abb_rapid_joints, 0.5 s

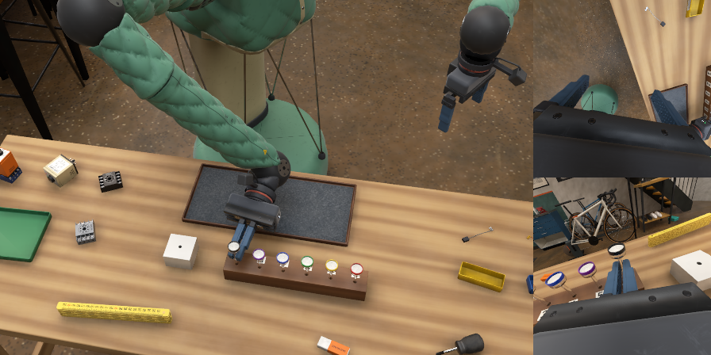R joints -40 130 2 122 30 -92 -35, 662 -655 72, 41 -89 -22, -91 -42 0, 5. L joints 101 11 -86 79 99 -98 69, 822 -144 234, 0 0 -100, 0 -100 0, 110. Torso joints 523. Camera 1232 -1063 1165, -47 42 -77, 69 72 -3
T_ROB_R: MoveAbsJ [-39.9,129.8,1.8,122.5,30.2,-92.1,-34.9], vmax, fine, tool0;
T_ROB_R: g_MoveTo 5.3;
T_ROB_L: MoveAbsJ [100.9,10.8,-86.2,78.6,99.0,-97.6,68.8], vmax, fine, tool0;
T_ROB_L: g_MoveTo 110.0;
Set_torso [522.8];

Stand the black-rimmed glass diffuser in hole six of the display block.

T_ROB_R: MoveAbsJ [-40.8,129.8,2.0,122.3,29.9,-92.2,-34.3], vmax, fine, tool0;
T_ROB_R: g_MoveTo 6.4;
